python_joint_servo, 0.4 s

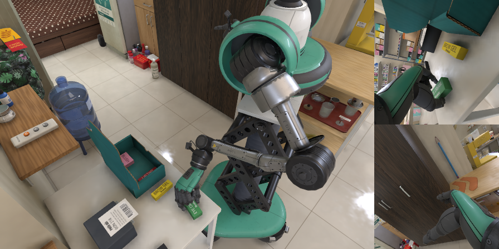R joints -19 -4 5 133 107 70 -42, 361 -435 278, 80 -54 -27, -53 -84 9, 96, tips 15 -12 123, 21 106 124, 4 106 125, -13 107 122, -28 104 102. L joints -54 18 4 128 -36 -88 72, 91 428 21, -40 32 -86, -46 -88 -11, 26, tips 15 -17 124, 15 -73 126, 7 -44 74, -10 -40 66, -22 -39 60. Torso joints 370. Base. Camera -110 765 811, 36 -60 -71, -86 -50 -2
right.servo_j([-0.326, -0.068, 0.092, 2.317, 1.875, 1.227, -0.728])
right.gripper.move(0.096)
right.move_thumb(0.015, -0.012, 0.123)
right.move_index(0.021, 0.106, 0.124)
right.move_middle(0.004, 0.106, 0.125)
right.move_ring(-0.013, 0.107, 0.122)
right.move_little(-0.028, 0.104, 0.102)
left.servo_j([-0.940, 0.322, 0.074, 2.230, -0.625, -1.528, 1.251])
left.gripper.move(0.026)
left.move_thumb(0.015, -0.017, 0.124)
left.move_index(0.015, -0.073, 0.126)
left.move_middle(0.007, -0.044, 0.074)
left.move_ring(-0.010, -0.040, 0.066)
left.move_little(-0.022, -0.039, 0.060)
torso.move(0.370)
base.move(0.000, 0.000, 0.000)

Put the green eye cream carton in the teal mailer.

left.gripper.move(0.006)
left.move_thumb(0.015, -0.024, 0.125)
left.move_index(0.015, -0.064, 0.126)
left.move_little(-0.021, -0.038, 0.060)
base.move(0.000, 0.000, -0.001)
